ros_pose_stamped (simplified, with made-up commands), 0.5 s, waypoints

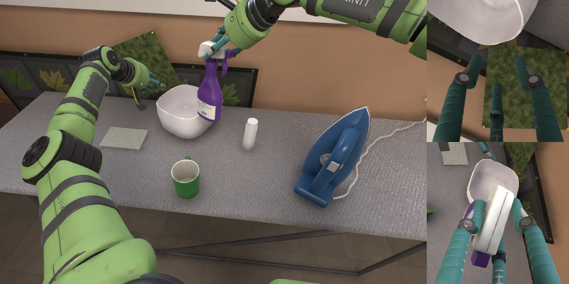R 616 221 343, 39 60 -70, 74 24 63, 37. L 709 433 176, 70 -23 -67, -42 62 -66, 48. Camera 95 170 573, 68 6 -73, 11 -99 2
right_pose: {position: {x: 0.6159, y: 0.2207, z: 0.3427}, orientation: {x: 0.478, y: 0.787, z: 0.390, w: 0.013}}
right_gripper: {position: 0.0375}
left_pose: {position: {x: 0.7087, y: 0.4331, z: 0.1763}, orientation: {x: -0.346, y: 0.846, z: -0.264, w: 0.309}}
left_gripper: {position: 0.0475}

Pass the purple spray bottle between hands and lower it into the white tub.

right_pose: {position: {x: 0.6152, y: 0.2201, z: 0.3447}, orientation: {x: 0.478, y: 0.787, z: 0.390, w: 0.013}}
right_gripper: {position: 0.0000}
left_pose: {position: {x: 0.7179, y: 0.4384, z: 0.1672}, orientation: {x: -0.345, y: 0.843, z: -0.245, w: 0.332}}
